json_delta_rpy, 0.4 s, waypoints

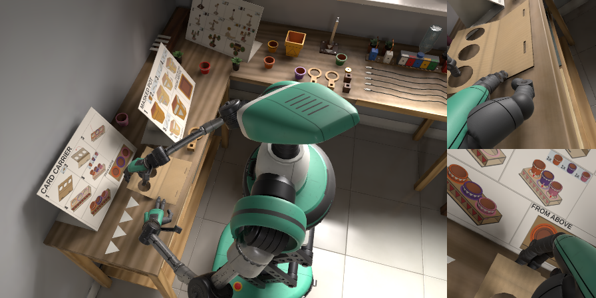R 587 -63 802, 10 19 -98, 99 -6 9, 49, tips 15 15 124, 24 80 126, 6 78 126, -10 41 66, -21 39 60. L 436 78 742, 3 -3 -100, -29 95 -4, 49, tips 52 -87 76, 28 -144 97, 6 -157 97, -10 -38 59, -21 -38 55. Base. Camera 45 567 2153, 13 -54 -83, -97 -23 0

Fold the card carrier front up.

{"right": {"position": {"x": -17.5, "y": 0.8, "z": 31.4}, "rotation": {"roll": 0.1, "pitch": 0.3, "yaw": 0.0}, "grip": 0.49, "thumb": {"thumb_x": 0.0, "thumb_y": 0.2, "thumb_z": 0.0}, "index": {"index_x": -1.0, "index_y": -3.0, "index_z": -1.0}, "middle": {"middle_x": 0.0, "middle_y": -1.0, "middle_z": 0.0}, "little": {"little_x": 0.3, "little_y": 0.0, "little_z": 0.1}}, "left": {"position": {"x": -3.2, "y": 4.3, "z": -13.3}, "rotation": {"roll": 4.3, "pitch": 2.0, "yaw": 0.4}, "grip": 0.34, "thumb": {"thumb_x": 0.1, "thumb_y": 0.1, "thumb_z": 0.0}, "index": {"index_x": -4.1, "index_y": 9.2, "index_z": 9.4}, "middle": {"middle_x": -6.9, "middle_y": 14.0, "middle_z": 14.4}, "ring": {"ring_x": -0.2, "ring_y": 0.2, "ring_z": 0.1}, "little": {"little_x": 0.5, "little_y": 0.6, "little_z": -0.1}}, "base": {"forward": 0.0, "left": -0.1, "turn_left": 0.0}}
